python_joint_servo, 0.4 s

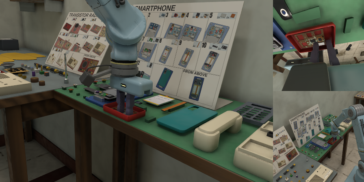R joints 32 29 7 112 -17 46 -33, 473 -206 18, 0 0 -100, -1 -100 0, 19. Torso joints 388. Camera 104 -597 222, 70 66 -28, 69 -72 4
arm.servo_j([0.550, 0.500, 0.114, 1.962, -0.292, 0.798, -0.580])
arm.gripper.move(0.019)
torso.move(0.388)

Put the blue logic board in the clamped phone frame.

arm.servo_j([0.554, 0.464, 0.134, 1.940, -0.314, 0.867, -0.644])
arm.gripper.move(0.049)
